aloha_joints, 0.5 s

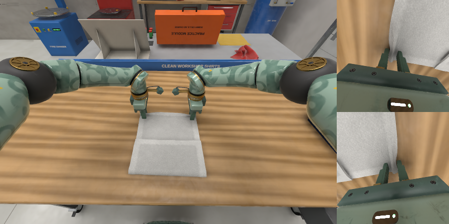R joints 100 12 -122 64 -94 74 -64, 575 -113 835, -2 0 -100, 100 0 -2, 24. L joints 100 13 -122 64 -94 73 -64, 583 118 836, 1 0 -100, -100 0 -1, 23. Torso joints 302. Base. Head 0 49. Camera 158 0 1334, 66 0 -75, 0 -100 0
[1.739, 0.226, -2.129, 1.113, -1.642, 1.272, -1.116, 0.21, 1.740, 0.218, -2.128, 1.124, -1.642, 1.295, -1.110, 0.22, 0.302, 0.000, 0.000, 0.000, 0.001, 0.850]

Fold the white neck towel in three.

[1.741, 0.241, -2.133, 1.155, -1.654, 1.256, -1.082, 0.09, 1.745, 0.235, -2.132, 1.172, -1.655, 1.277, -1.072, 0.10, 0.301, 0.000, 0.000, 0.000, 0.000, 0.850]
